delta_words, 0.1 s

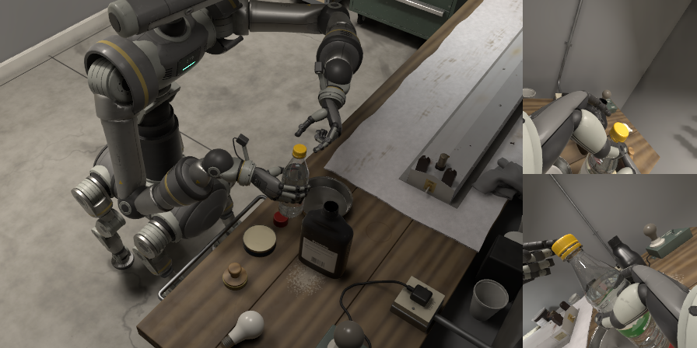R 104 946 865, 91 20 37, 38 2 -93, 45, tips 12 14 105, 18 73 106, 3 71 105, -10 74 102, -23 82 89. L 116 829 874, -74 38 -55, -59 0 80, 33, tips 13 -8 104, 12 -70 105, 5 -36 67, -8 -34 55, -18 -33 50. Camera 1106, 1 73 68, 100 -1 0

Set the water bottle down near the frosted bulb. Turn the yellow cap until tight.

R left 6 up 3 near 8 cw 1 close 15t503527494i500484499m500494499r500496500l500500500 L right 6 down 2 away 11 tipaway 4 cw 2 tipright 6 open 1t500501500i500499500m500500496r500500500l500500499
